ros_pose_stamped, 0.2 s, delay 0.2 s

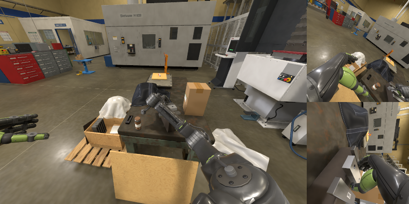R 526 -507 123, -24 -66 -72, 91 -41 8, 52, tips 15 13 124, 21 80 125, 4 80 125, -12 80 122, -28 82 109. L 459 75 334, 27 -88 -40, -96 -29 -2, 96, tips 15 12 123, 21 -106 124, 4 -106 125, -13 -107 122, -28 -104 102. Camera 94 -56 540, 68 -52 -51, -61 -79 0
right_pose: {position: {x: 0.5262, y: -0.5072, z: 0.1228}, orientation: {x: 0.787, y: 0.489, z: -0.295, w: 0.233}}
right_gripper: {position: 0.0522}
right_thumb: {thumb_x: 0.0150, thumb_y: 0.0129, thumb_z: 0.1241}
right_index: {index_x: 0.0210, index_y: 0.0802, index_z: 0.1250}
right_middle: {middle_x: 0.0041, middle_y: 0.0800, middle_z: 0.1253}
right_ring: {ring_x: -0.0125, ring_y: 0.0803, ring_z: 0.1218}
right_little: {little_x: -0.0279, little_y: 0.0821, little_z: 0.1093}
left_pose: {position: {x: 0.4587, y: 0.0751, z: 0.3341}, orientation: {x: 0.668, y: -0.503, z: 0.444, w: 0.321}}
left_gripper: {position: 0.0960}
left_thumb: {thumb_x: 0.0150, thumb_y: 0.0120, thumb_z: 0.1231}
left_index: {index_x: 0.0211, index_y: -0.1056, index_z: 0.1242}
left_middle: {middle_x: 0.0040, middle_y: -0.1062, middle_z: 0.1253}
left_ring: {ring_x: -0.0126, ring_y: -0.1069, ring_z: 0.1215}
left_little: {little_x: -0.0282, little_y: -0.1044, little_z: 0.1022}

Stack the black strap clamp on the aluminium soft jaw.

right_pose: {position: {x: 0.5327, y: -0.4922, z: 0.1481}, orientation: {x: 0.782, y: 0.497, z: -0.294, w: 0.234}}
right_gripper: {position: 0.0514}
right_thumb: {thumb_x: 0.0150, thumb_y: 0.0130, thumb_z: 0.1241}
right_index: {index_x: 0.0208, index_y: 0.0800, index_z: 0.1249}
right_middle: {middle_x: 0.0041, middle_y: 0.0796, middle_z: 0.1253}
right_ring: {ring_x: -0.0124, ring_y: 0.0799, ring_z: 0.1218}
right_little: {little_x: -0.0279, little_y: 0.0823, little_z: 0.1093}
left_pose: {position: {x: 0.4587, y: 0.0751, z: 0.3342}, orientation: {x: 0.668, y: -0.503, z: 0.445, w: 0.321}}
